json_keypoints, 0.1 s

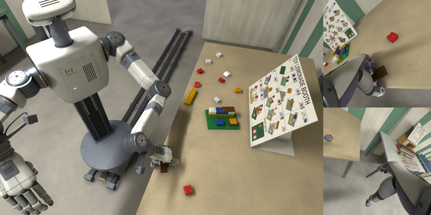R 540 -315 273, 0 0 -100, 100 0 0, 96, tips 15 -12 123, 21 106 124, 4 106 125, -13 107 122, -28 104 102. L 628 71 2, 0 0 -100, -60 -80 0, 27, tips 16 -18 107, 16 -77 108, 6 -43 74, -10 -40 66, -21 -39 60. Base. Camera 922 -151 838, -52 40 -76, 64 77 -3
{"right": {"points": [539.5, -314.6, 392.5, 481.5, -314.6, 272.5, 597.5, -314.6, 272.5], "thumb": [15.0, -12.0, 123.1], "index": [21.1, 105.6, 124.2], "middle": [4.0, 106.3, 125.3], "ring": [-12.5, 106.7, 121.6], "little": [-28.1, 104.4, 102.2]}, "left": {"points": [628.2, 71.4, 121.8, 614.0, 51.9, 1.9, 642.4, 89.8, 1.8], "thumb": [16.5, -17.7, 106.8], "index": [16.3, -76.6, 107.6], "middle": [6.3, -43.5, 74.2], "ring": [-9.6, -40.0, 66.0], "little": [-21.5, -39.0, 59.7]}, "base": [0.0, 0.0, 0.000]}

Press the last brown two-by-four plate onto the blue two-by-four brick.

{"right": {"points": [539.5, -314.7, 392.7, 481.5, -314.8, 272.7, 597.5, -314.7, 272.7]}, "left": {"points": [628.1, 71.5, 113.8, 614.0, 52.0, -6.1, 642.3, 89.7, -6.3], "thumb": [16.5, -17.5, 106.9], "index": [16.3, -76.7, 107.6], "middle": [6.2, -43.5, 74.3], "ring": [-9.7, -40.1, 65.6], "little": [-21.4, -39.1, 59.4]}, "base": [-0.1, 0.1, 0.000]}
